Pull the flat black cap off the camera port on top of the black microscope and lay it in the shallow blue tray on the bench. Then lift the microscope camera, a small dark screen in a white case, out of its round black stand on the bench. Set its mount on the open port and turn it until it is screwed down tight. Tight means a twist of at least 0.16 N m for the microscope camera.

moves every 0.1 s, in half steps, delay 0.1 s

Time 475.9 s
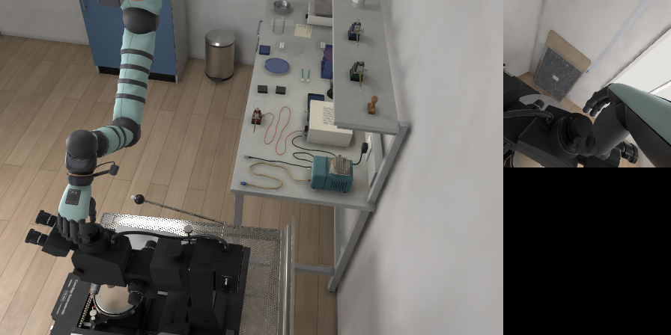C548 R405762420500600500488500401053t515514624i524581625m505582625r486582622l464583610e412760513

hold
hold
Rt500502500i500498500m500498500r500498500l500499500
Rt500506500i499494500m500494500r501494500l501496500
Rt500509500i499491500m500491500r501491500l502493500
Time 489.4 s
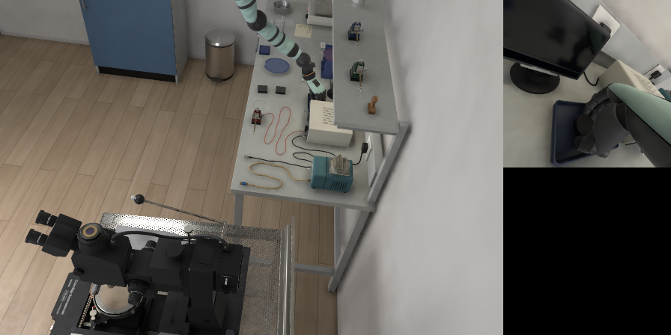C548 R610883717500600499578500437036t515520624i523571625m505571626r488565622l468565610e523783737

Rt500498500i500502500m500503500r500503500l499503500
Rt500496500i500504500m500505500r500504500l499504500
Ri500505500m500506500
Rt500498500
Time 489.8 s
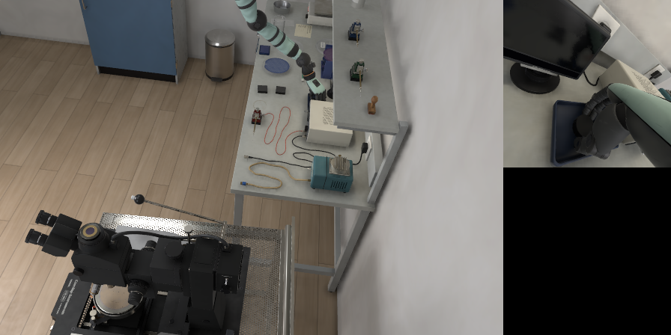C548 R610883717500600499578500437043t515517624i523575625m505575625r487569622l467569610e523783737

Rm500503500
R500498500
R498496499
R498488499t500501500i500499500m500499500r500502500l500502500
R500480500t500502500i500498500m500498500r499506500l499505500
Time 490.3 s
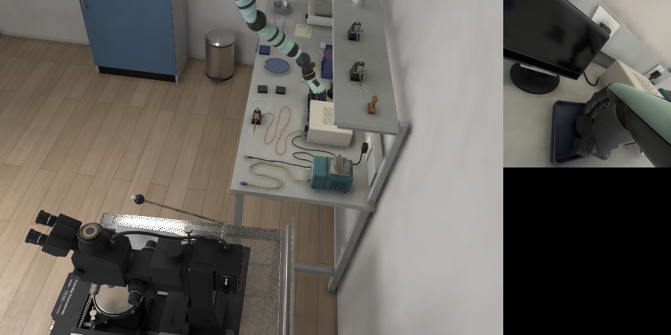C548 R610883717500600499578500437046t515516624i523577625m505578625r487569622l467569610e521784737

R499472502l499507500
R497468501
R498476499
hold
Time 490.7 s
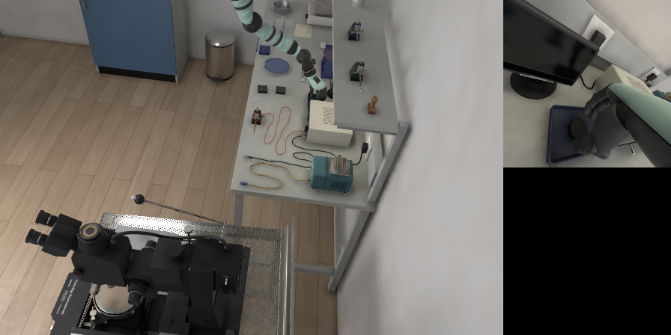C548 R609877717500600499578500437043t515518624i523575625m505576625r487575622l466576610e516786737

hold
hold
R490490502501494498500t500499500i500502500m500501500r500502500l500501500
R479478505499488493500t500496500i500505500m500504500r500505500l499504500
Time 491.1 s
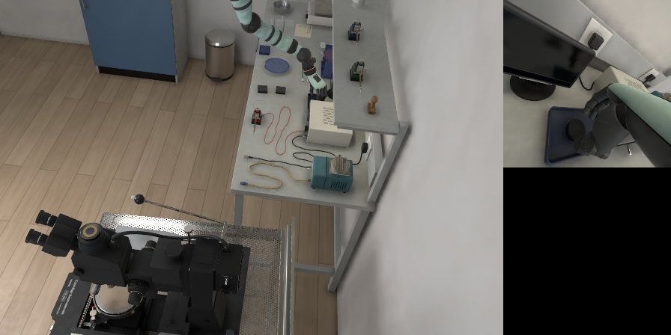C548 R609876717500600499578500438043t515518624i523575625m505576625r487575622l466576610e513787737

R473464513496480489500t500492500i501508500m500508500r499508500l499507500
R481446524496474485500t500490500i501510500m500510500r499510500l498509500
R493434532497470483500t500489500i501511500m500511500r499511500l498509499
R504428538496470482500t500489500i501511500m500511500r499511500l498509498
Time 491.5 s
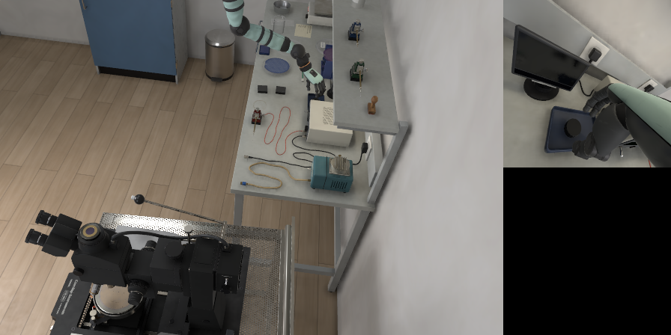C548 R605866720509600498587491451061t515509624i524585625m505585625r486585622l464586610e496792736

R509422540495470479500t500489500i501511500m500511500r499511500l498509497
R508424542495470479500t500489500i501510500m500511500r499510500l498509496
R519436538495474484500t500489499i501509500m500511500r499510500l498508496
R536450536495478488500t500491499i501506500m500509500r499508500l498507496
